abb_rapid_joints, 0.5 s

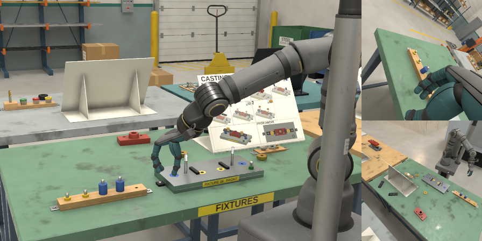R joints -40 -6 24 121 -35 40 65, 279 331 156, 0 0 -100, 92 38 0, 28, tips 13 19 105, 20 59 106, 6 60 105. Torso joints 524. Base. Camera -580 907 578, 78 -56 -28, -58 -82 2
MoveAbsJ [-39.9,-5.8,24.5,121.2,-34.6,40.3,64.6], vmax, fine, tool0;
g_MoveTo 27.6;
Set_thumb [12.6,19.1,104.7];
Set_index [20.2,59.2,105.7];
Set_middle [5.7,59.5,105.2];
Set_torso [524.4];
Set_base [0.0,0.0,0.0];

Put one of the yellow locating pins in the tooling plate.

MoveAbsJ [-39.4,-5.0,25.3,122.3,-36.3,39.1,66.7], vmax, fine, tool0;
g_MoveTo 27.4;
Set_thumb [12.6,19.3,104.7];
Set_middle [5.6,60.0,104.7];
Set_torso [488.5];
